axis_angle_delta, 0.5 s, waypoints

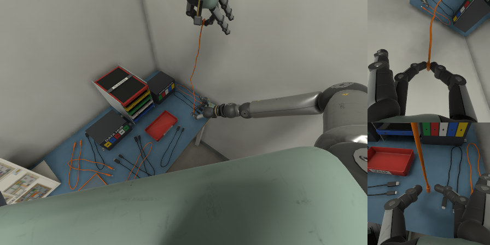R 555 -167 67, 50 65 -57, 80 -60 1, 24, tips 0 -23 144, 23 99 132, 0 19 145, -23 100 131. L 605 -174 531, 45 -24 -86, 44 90 -1, 3, tips 0 11 145, 23 -86 142, 0 -10 147, -23 -86 142. Base. Camera 120 -15 755, 47 -9 -88, -19 -98 0

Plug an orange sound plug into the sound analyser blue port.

right position: 0.0 0.0 0.0; rotation: -0.24 -0.91 0.35 0.2; gripper: 1.4; thumb: 0.0 0.7 0.0; index: 0.0 0.4 -0.3; middle: 0.0 -0.5 0.1; ring: 0.0 0.2 -0.2
left position: 0.0 0.0 0.0; gripper: 0.0; thumb: 0.0 -1.5 -0.7; index: 0.0 0.0 0.0; middle: 0.0 2.3 -1.2; ring: 0.0 0.0 0.0
base: 0.0 0.0 0.0
